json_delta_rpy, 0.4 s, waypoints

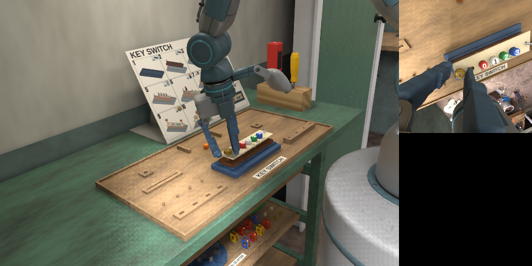R 420 128 70, -5 -17 -98, -25 -95 18, 29. Camera -243 485 442, 85 -35 -40, -41 -91 -6

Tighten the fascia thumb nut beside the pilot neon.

{"arm": {"position": {"x": 6.9, "y": 2.1, "z": -1.9}, "rotation": {"roll": 0.2, "pitch": -0.1, "yaw": 40.7}}}
